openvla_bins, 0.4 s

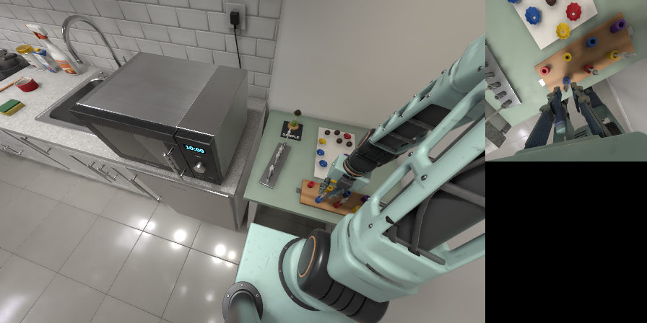R 318 113 642, 0 53 85, 85 45 -28, 26. Camera 722, 0 -53 -85

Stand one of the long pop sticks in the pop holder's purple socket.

105 78 101 128 128 128 47
